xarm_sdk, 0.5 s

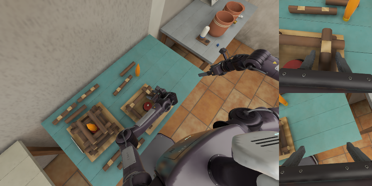R 360 -481 266, 43 5 -90, 3 -100 -4, 110. L 470 -143 72, 65 18 -74, 27 -96 0, 52. Base. Camera 231 167 964, 30 -25 -92, -54 -84 5
right.set_servo_cartesian([360.3, -481.3, 265.5, -177.3, -25.5, 0.7])
right.set_gripper_position(850)
left.set_servo_cartesian([470.5, -143.3, 71.8, -180.0, -42.2, 15.8])
left.set_gripper_position(404)
base.move(0.0, 0.0, 0.0)

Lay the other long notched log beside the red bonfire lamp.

right.set_servo_cartesian([364.8, -421.0, 247.5, -177.5, -27.7, 9.9])
right.set_gripper_position(541)
left.set_servo_cartesian([472.2, -139.5, 101.8, -180.4, -42.5, 15.6])
